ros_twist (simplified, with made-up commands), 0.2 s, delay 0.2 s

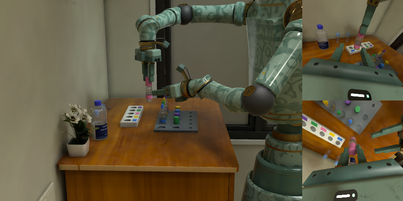R 543 -143 218, -1 0 -100, -60 80 1, 24. L 506 -69 179, 70 -69 -20, -70 -71 -1, 52. Base. Camera 666 1384 520, -8 -96 -25, -100 9 -2

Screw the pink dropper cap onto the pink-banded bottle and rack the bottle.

right_twist: {linear: {x: 0.007, y: -0.003, z: 0.002}, angular: {x: 0.00, y: 0.00, z: 0.34}}
right_gripper: {position: 0.014}
left_twist: {linear: {x: 0.020, y: -0.052, z: -0.006}, angular: {x: 0.00, y: 0.00, z: 0.00}}
left_gripper: {position: 0.052}
cmd_vel: {linear: {x: 0.000, y: 0.000}, angular: {z: 0.00}}
